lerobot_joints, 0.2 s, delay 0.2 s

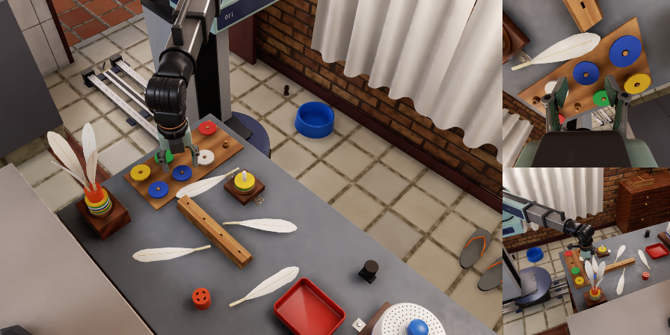R joints 51 89 106 106 0 -89 -21, 468 -524 62, 0 1 -100, -50 -87 -1, 61. Torso joints 693. Base. Camera 1089 -887 915, -45 44 -78, 70 72 1
{"j1.pos": 51.5, "j2.pos": 88.8, "j3.pos": 105.7, "j4.pos": 105.7, "j5.pos": 0.3, "j6.pos": -89.0, "j7.pos": -21.5, "grip.pos": 63, "t1.pos": 693.5, "forward.pos": 0.0, "left.pos": 0.0, "turn_left.pos": 0.0}

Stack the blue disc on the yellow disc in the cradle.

{"j1.pos": 51.4, "j2.pos": 86.4, "j3.pos": 105.7, "j4.pos": 105.7, "j5.pos": 0.0, "j6.pos": -86.3, "j7.pos": -21.4, "grip.pos": 63, "t1.pos": 693.5, "forward.pos": 0.0, "left.pos": 0.0, "turn_left.pos": 0.0}
